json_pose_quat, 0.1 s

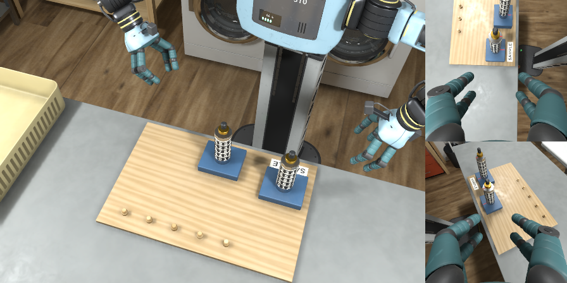R 428 -218 280, 18 63 -76, 96 -27 0, 50, tips 19 -33 131, 19 33 131, -19 33 131, -19 -32 131. L 427 316 275, 7 -40 -91, -99 -17 0, 72, tips 19 44 131, 19 -44 131, -19 -44 131, -19 44 131. Camera 1116 266 1111, -53 -26 -81, -44 90 0
{"right": {"position": [0.428, -0.218, 0.280], "rotation": [0.211, -0.748, -0.564, -0.279], "gripper": 0.050, "thumb": [0.019, -0.033, 0.131], "index": [0.019, 0.033, 0.131], "middle": [-0.019, 0.033, 0.131], "ring": [-0.019, -0.032, 0.131]}, "left": {"position": [0.427, 0.316, 0.275], "rotation": [0.135, 0.747, -0.631, 0.159], "gripper": 0.072, "thumb": [0.019, 0.044, 0.131], "index": [0.019, -0.044, 0.131], "middle": [-0.019, -0.044, 0.131], "ring": [-0.019, 0.044, 0.131]}}

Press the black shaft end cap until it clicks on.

{"done": true}
